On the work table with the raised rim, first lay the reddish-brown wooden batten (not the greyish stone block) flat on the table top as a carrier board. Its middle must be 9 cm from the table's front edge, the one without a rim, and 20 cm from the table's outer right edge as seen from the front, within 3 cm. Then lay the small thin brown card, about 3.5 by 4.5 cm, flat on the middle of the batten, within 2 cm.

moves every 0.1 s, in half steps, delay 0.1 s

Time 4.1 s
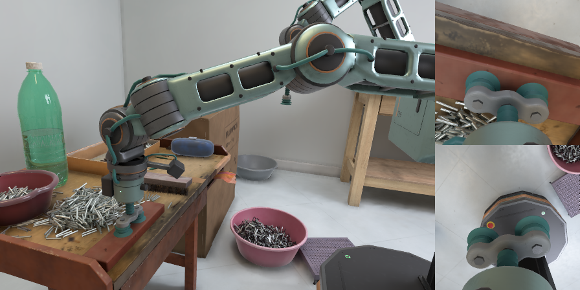C516 R556525465501600501528499596040e617429494 L466576365500600500474500403000e541496368

L504476501
L513452506500502500500
L520432529498506501500
L527430554497512499500
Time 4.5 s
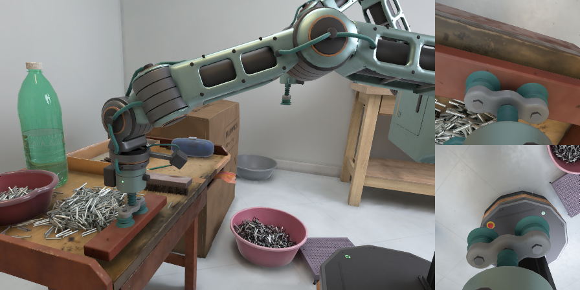C516 R556525464501600501528499596040e617429494 L468568367499600500473500404000e543486371

L523454583499518498500
L519484601500522500500
L515498609500522500500
L516500613502524499500
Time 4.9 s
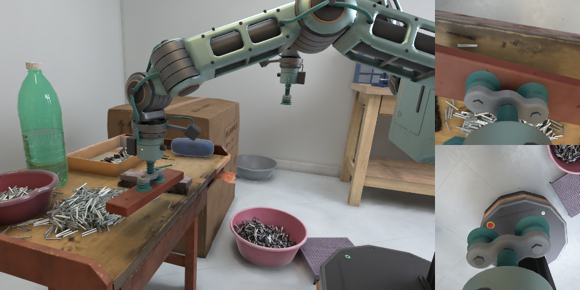C516 R556526464501600501528499596040e617429494 L472562387499600500459499409000e546478385

L516500613503524501500
L516500611501524502500
L516498611501524502500
L516500611500524500500
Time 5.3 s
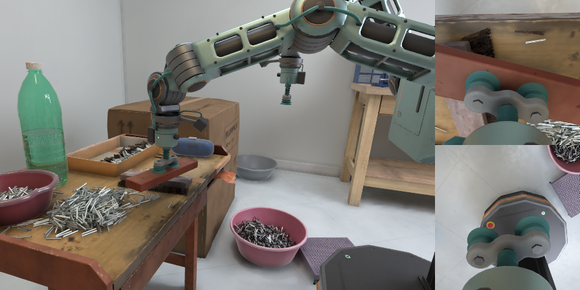C516 R556525465501600501528499596040e617429494 L476562411499600501443500418000e548478397

L516500611500522500500
L516500611503522501500e506532544
L514498611503524501500e505538540
L515500609500524500500
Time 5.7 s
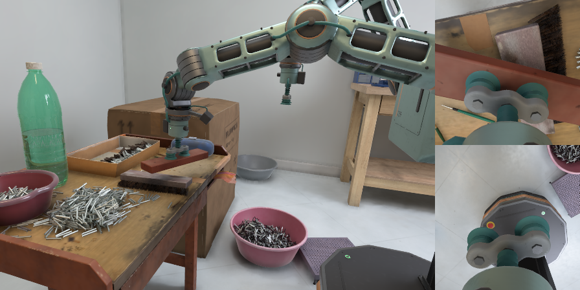C516 R556525465501600501528499596040e616429494 L479562434499600501430500429000e550484407

L515502609500522500500
L515510602503520501500
L509526571503514501500
L503540535501508502500
